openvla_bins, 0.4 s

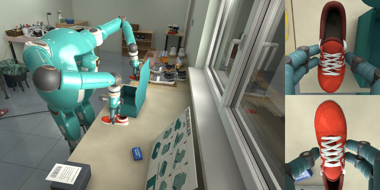R -152 129 956, -7 87 49, 11 -48 87, 37, tips 0 -27 145, 12 28 146, -12 26 147. L -40 -146 1406, 15 88 45, -23 48 -85, 38, tips 0 28 145, 12 -25 147, -12 -29 146. Base. Camera 1476, 6 -87 -49

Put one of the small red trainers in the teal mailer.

124 96 165 127 145 138 46 128 128 128 128 128 128 128 128 128 107 160 64 128 130 128 47 128 128 128 128 128 128 128 128 128 128 128 128
